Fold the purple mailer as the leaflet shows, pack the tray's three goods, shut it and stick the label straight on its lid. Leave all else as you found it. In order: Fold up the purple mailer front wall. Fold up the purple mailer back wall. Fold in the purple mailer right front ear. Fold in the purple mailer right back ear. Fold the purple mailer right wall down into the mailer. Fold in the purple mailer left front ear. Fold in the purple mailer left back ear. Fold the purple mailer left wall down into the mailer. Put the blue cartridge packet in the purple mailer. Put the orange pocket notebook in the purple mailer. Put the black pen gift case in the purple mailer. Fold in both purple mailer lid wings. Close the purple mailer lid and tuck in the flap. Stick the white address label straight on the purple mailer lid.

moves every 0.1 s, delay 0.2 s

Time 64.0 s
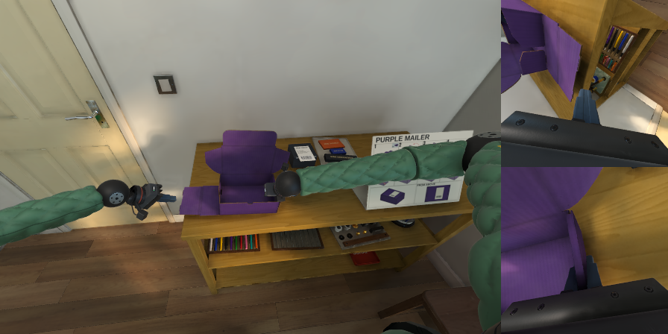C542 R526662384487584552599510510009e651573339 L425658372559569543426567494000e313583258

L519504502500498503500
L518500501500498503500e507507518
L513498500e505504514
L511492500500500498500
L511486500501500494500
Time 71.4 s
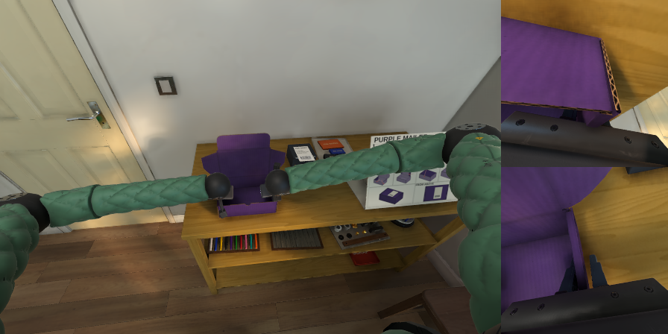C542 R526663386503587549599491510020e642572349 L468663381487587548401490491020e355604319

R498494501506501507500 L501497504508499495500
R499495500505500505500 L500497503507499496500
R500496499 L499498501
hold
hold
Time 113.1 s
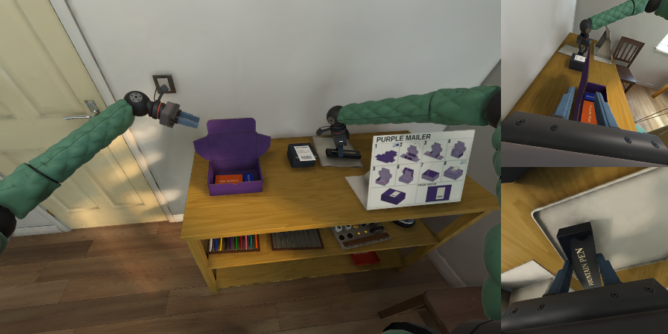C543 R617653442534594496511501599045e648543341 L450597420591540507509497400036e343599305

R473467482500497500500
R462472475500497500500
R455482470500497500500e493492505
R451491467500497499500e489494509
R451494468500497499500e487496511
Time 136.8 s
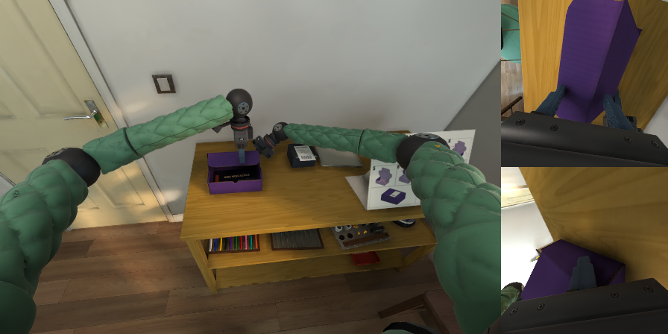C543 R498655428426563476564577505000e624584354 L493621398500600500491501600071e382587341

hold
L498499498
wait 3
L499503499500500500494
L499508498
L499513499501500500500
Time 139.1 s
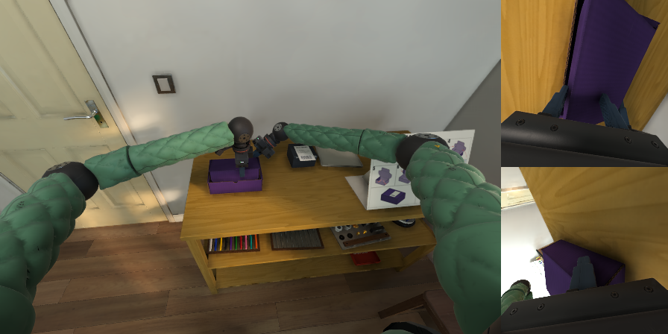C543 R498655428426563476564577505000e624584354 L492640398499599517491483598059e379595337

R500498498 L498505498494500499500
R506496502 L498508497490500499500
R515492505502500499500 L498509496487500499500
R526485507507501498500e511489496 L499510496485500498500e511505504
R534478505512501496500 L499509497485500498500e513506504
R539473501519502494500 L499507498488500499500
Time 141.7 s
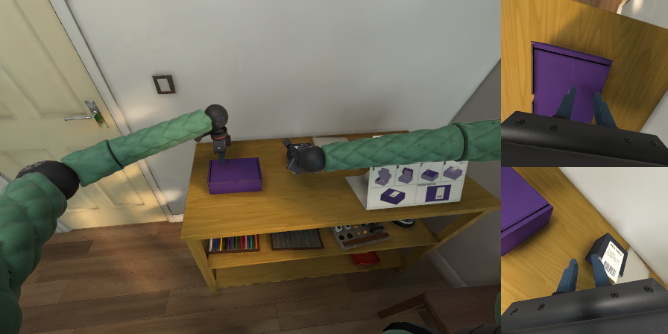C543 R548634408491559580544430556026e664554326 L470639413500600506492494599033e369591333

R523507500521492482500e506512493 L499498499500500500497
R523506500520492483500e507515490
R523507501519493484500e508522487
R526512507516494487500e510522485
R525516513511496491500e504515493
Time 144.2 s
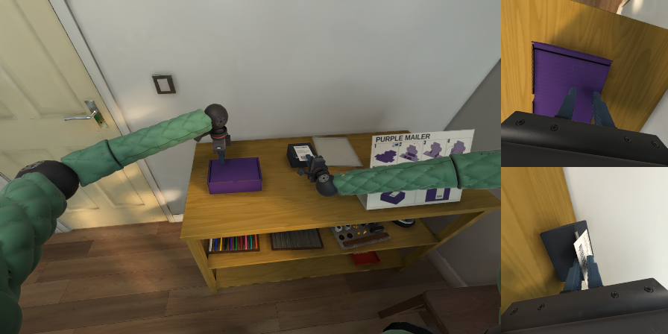C543 R570646426490518598499402518011e667566321 L470638413500600506492494599030e369591333

R499498499500500500497
hold
R499499499
R499495498
R499488498
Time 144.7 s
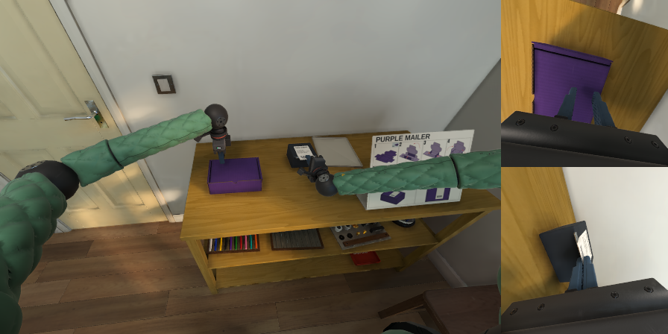C543 R570646427490518598499402518000e667566321 L470638413500600506492494599030e369591333

R500476496
R500468494e504487496
R500467494
R499473497
R499486498
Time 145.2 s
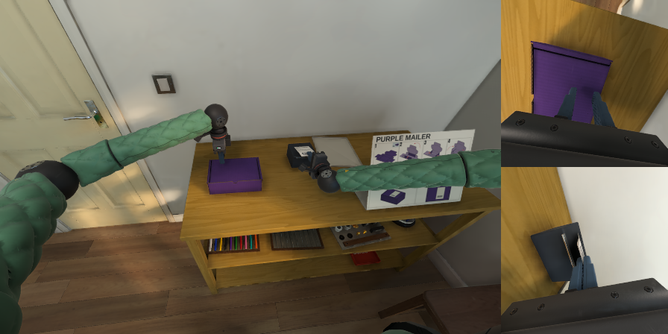C543 R570636425490518598499402518000e670560317 L470638412500600506492494599030e369591333

hold
hold
hold
R491497496
R481496493
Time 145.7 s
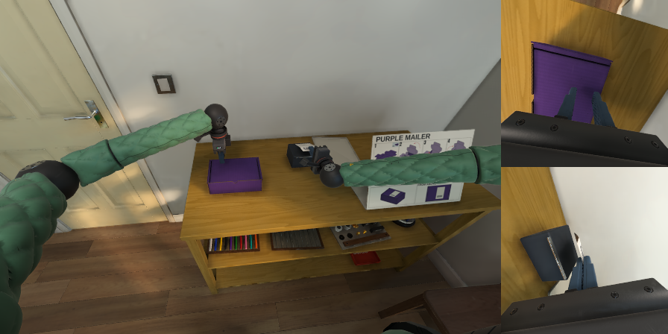C543 R570632425490518598499402518000e671559316 L470638413500600506492494599030e369591333

R467497489e479505526
R457497486e474505532
R450497484500501500500e469505537
R448497483e466507538
R448496482e464508537
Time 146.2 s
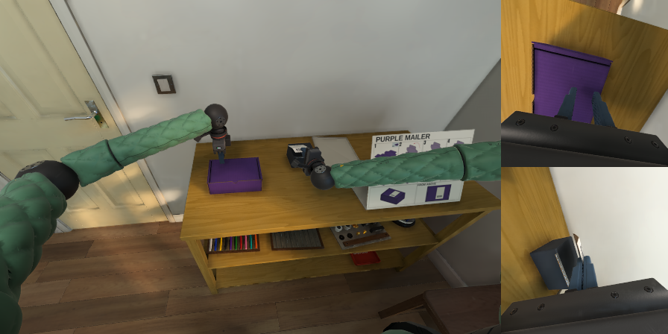C543 R556631421490518598499402518000e663561327 L470638413500600506492494599030e369591333

R447497482e463510536
R448497483e460511535
R447498482e456512535
R447500482e455514533
R447500482e453516531
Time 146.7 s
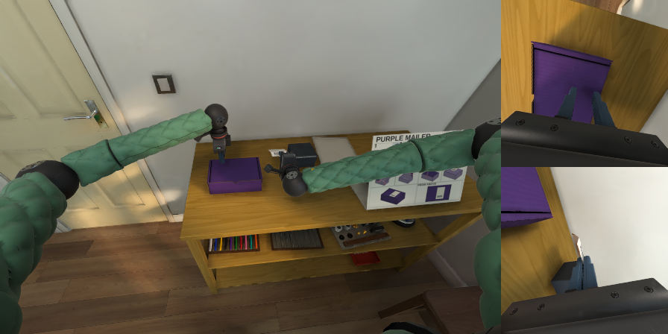C543 R530630412491518598499402518000e644565344 L470638412500600506492494599030e369591333

R448501482e451516529
R449502482e449516527
R451503483e451518523
R455506483e455519519
R465512486e461518514
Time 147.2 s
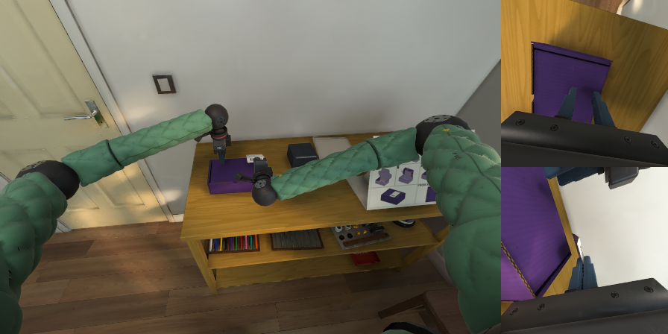C543 R503632403491518598499402518000e621573358 L471638412500600506492494599030e370591333

R476519489
R488522492
R494520494
R498515496
R500508497
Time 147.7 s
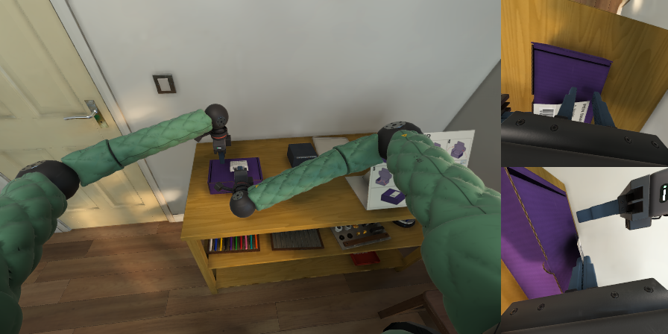C543 R490640398491518598499402518000e609582362 L471638412500600506492494599030e370591333

hold
R500501498
Re495498502
hold
hold
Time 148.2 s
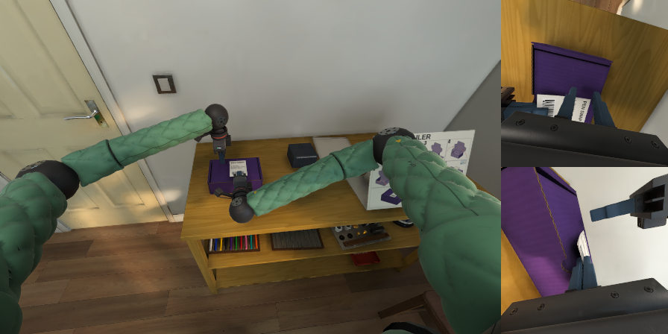C543 R490644397491518598499402518000e608584362 L471638412500600506492494599030e370591333

hold
R501497499
R503497499500501500500
R504498499
R503500499
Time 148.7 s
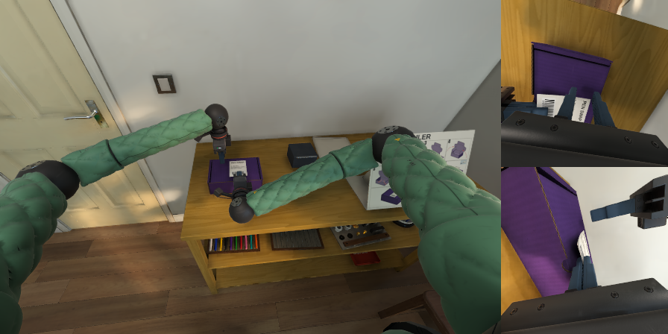C543 R490644397491518598499402518000e608583362 L471638412500600506492494599030e370591333

hold
hold
hold
L509500500
L520503501
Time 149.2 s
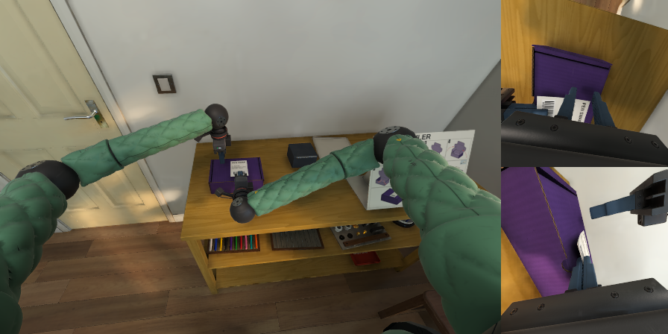C543 R491644397492518598499402518000e609583362 L471638412500600506492494599030e370591333

L532506501
L537509502
L534511502
L523511501
L511509499
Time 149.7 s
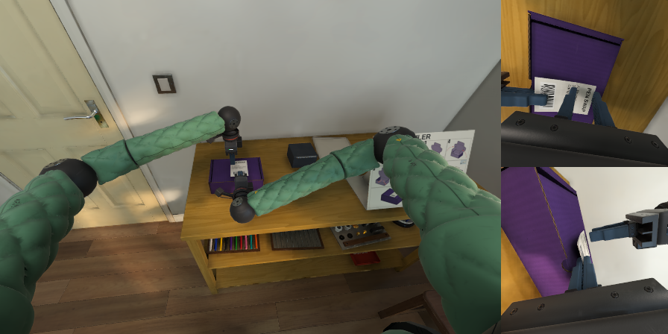C543 R491644397492518598499402518000e608583362 L485642414500600506492494599030e381594339

L502507499
L499506499
L499507499
R500498499
hold
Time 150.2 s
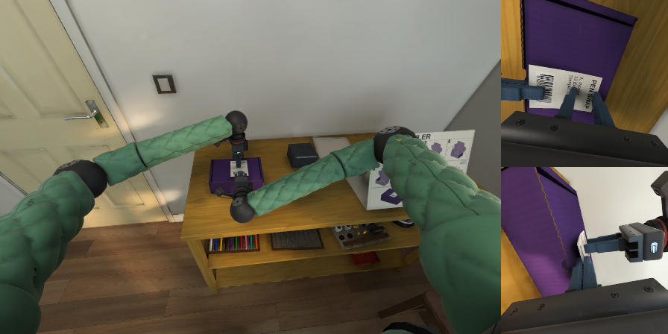C543 R491644398492518598499402518000e608583362 L488646414500600506492494599030e384596340

hold
hold
R500496499
R500494499501500500514
R500493499
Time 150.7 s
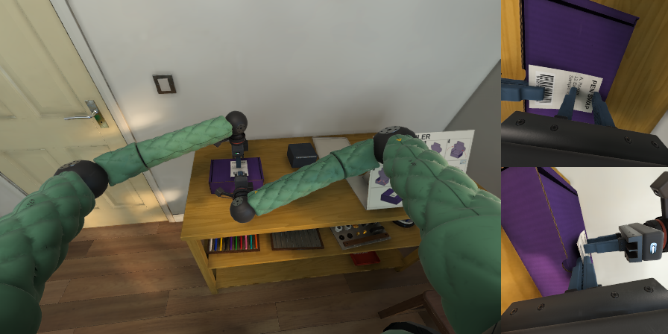C543 R491644398492519598499402519000e608583362 L488646414500600505492495600030e384596340

R500492498
R500494493
R501494488
R505492480
R511488476499501501508e509498497
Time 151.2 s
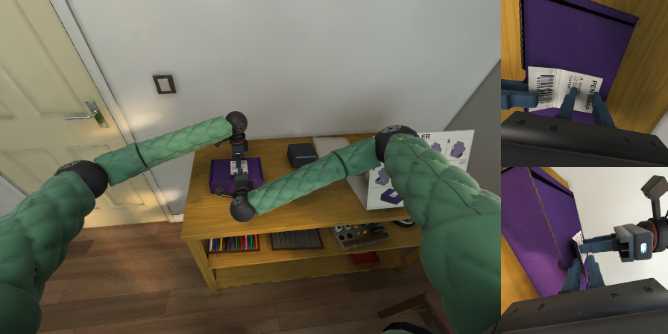C543 R491642396492518598499402518014e609582362 L488646414500600505491495600030e384596340

R519483479495502503500e520491494
R527480486492502505509
R533479496488503508500
R537479503486504510516e549484477 L500503499
R536480508485504510500e548479476 L500497499
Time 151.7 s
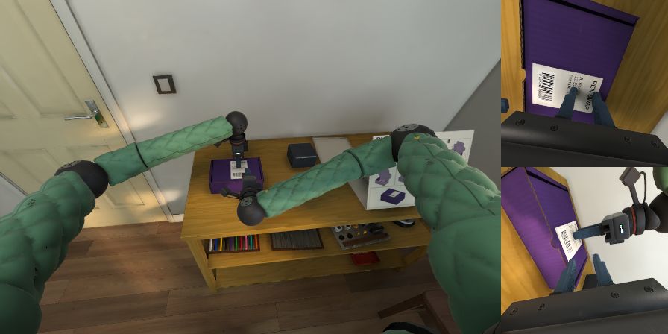C543 R502634388493528596507404529031e623578357 L488646414500600505491495599030e384596340

R535481510484504511515e548479473 L499491497
R533482511485503512500e547481470 L500490488
R533482511485503512516e544483468 L501492476
R533482512485503512500e540481468 L501497470
R532483513485504512511e539482468 L501499471
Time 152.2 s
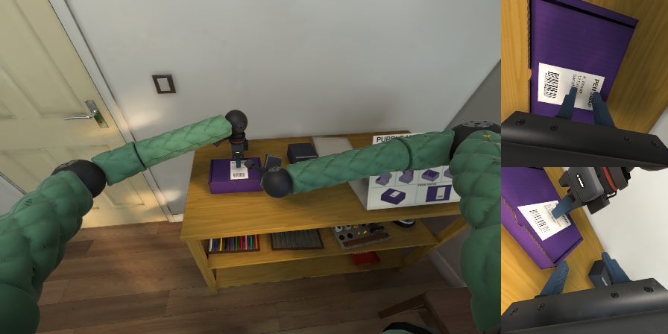C543 R520625392491551585527419552079e647568342 L488644409500600506492494599030e381596338

R532484513486503512500e533484468 L501503482
R530485513487503512500e531486469 L500507493
R524488510489502509500e521490477 L499510499
R516491507492502506500e511493487 L499509499
R507495503496501503500 L499505499
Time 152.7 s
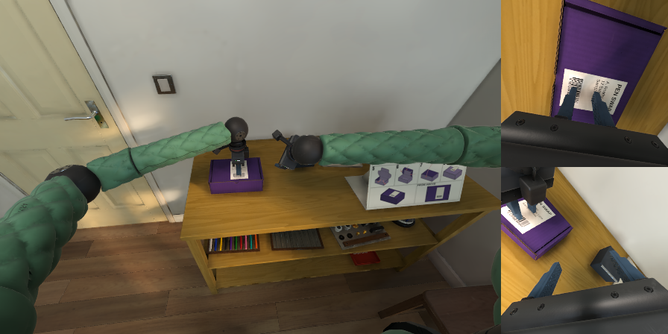C543 R535618400483568572545441567090e664559326 L488647402500600506492494599030e379598337

hold
R499499499
L499503499
L499499499
L498492499
L495480499
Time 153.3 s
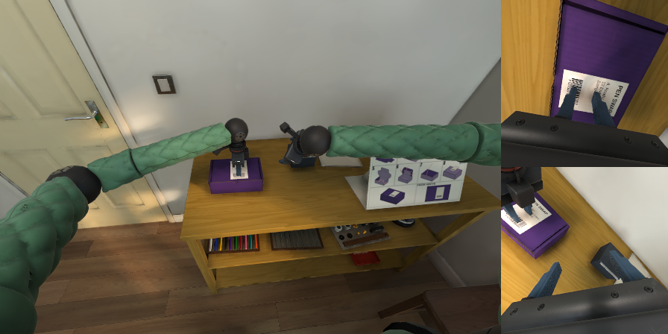C542 R538617401481570569547445569090e666558324 L489647402500600506492494599030e379598337

L490467498501499500525e495484503
L481463496501496500500e487482499
L472463494502493500540
L465468491504489499540
L462471491505485498533
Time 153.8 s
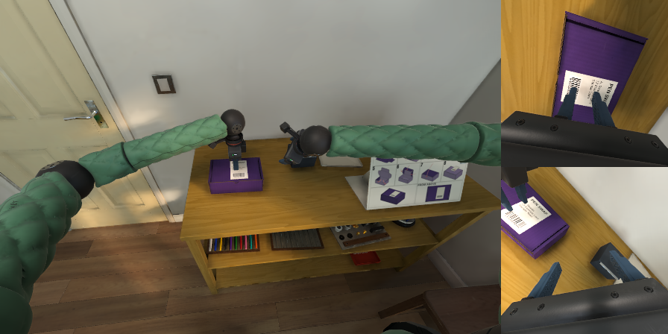C543 R538617400481570569547445569090e666558323 L483635401500600507488493599046e372591335

L462475490505484498500
L464477490505484499500
L471482492504487499500
L481487495503491499500
L491493497
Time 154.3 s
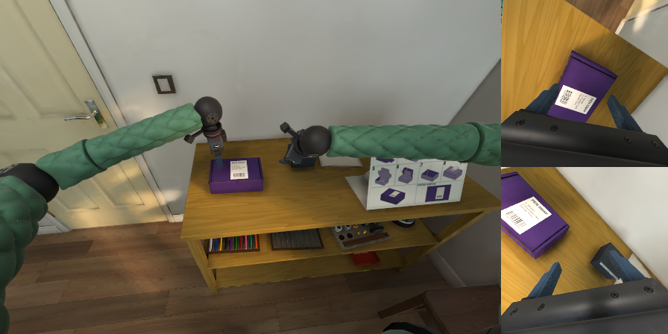C543 R538617401481570569547445569090e666558324 L465622397499599516463485592090e357588325

L496497498
hold
hold
hold
hold
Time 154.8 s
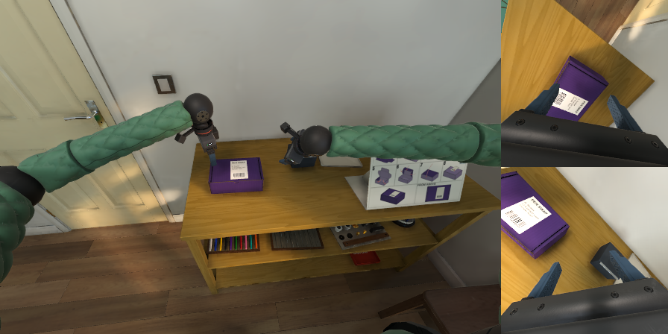C543 R538617401481570569547445569090e666558323 L462619397499599517458484589090e355587324

hold
hold
hold
hold
hold
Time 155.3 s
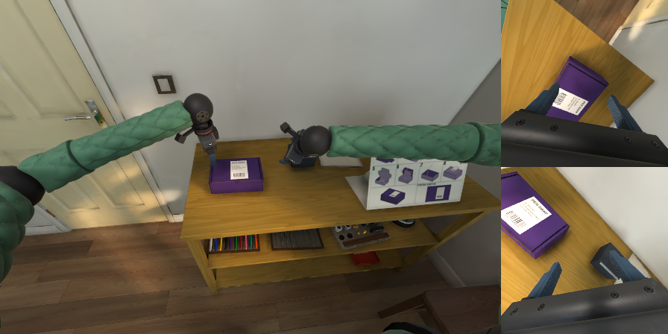C543 R538617401481570569547445569090e666558324 L462619397499599517458484589090e355587324

hold
hold
hold
hold
hold
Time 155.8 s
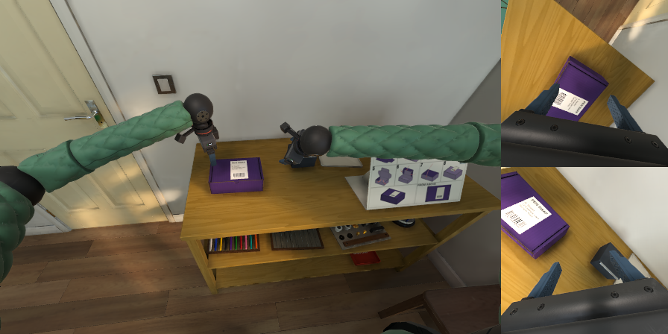C543 R538617401481570569547445569090e666558324 L462619396499599517458484589090e355587324

done
